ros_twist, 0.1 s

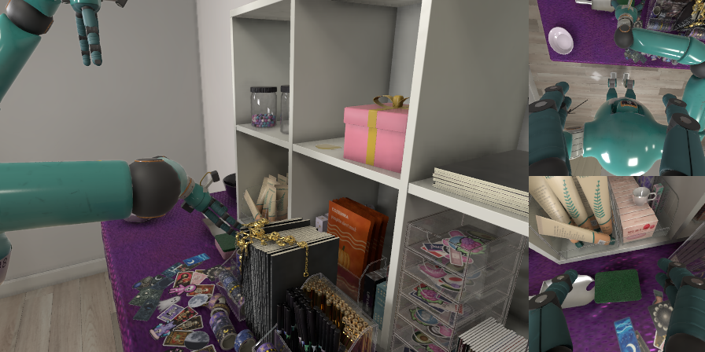R 640 28 863, 73 -6 -69, -14 -99 -5, 113, tips 0 -65 146, 12 64 147, -12 64 147. L 367 63 1281, 0 0 -100, 0 -100 0, 126, tips 0 75 145, 12 -74 147, -12 -74 147. Camera 315 -761 1258, 46 83 -31, 87 -49 -1

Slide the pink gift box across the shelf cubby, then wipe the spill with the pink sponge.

right_twist: {linear: {x: 0.003, y: 0.014, z: -0.060}, angular: {x: -0.17, y: 0.07, z: 0.19}}
right_gripper: {position: 0.113}
right_thumb: {thumb_x: 0.000, thumb_y: 0.000, thumb_z: 0.000}
right_index: {index_x: 0.000, index_y: 0.000, index_z: 0.000}
right_middle: {middle_x: 0.000, middle_y: 0.000, middle_z: 0.000}
left_twist: {linear: {x: 0.000, y: 0.000, z: 0.000}, angular: {x: 0.00, y: 0.00, z: 0.00}}
left_gripper: {position: 0.126}
left_thumb: {thumb_x: 0.000, thumb_y: 0.000, thumb_z: 0.000}
left_index: {index_x: 0.000, index_y: 0.000, index_z: 0.000}
left_middle: {middle_x: 0.000, middle_y: 0.000, middle_z: 0.000}
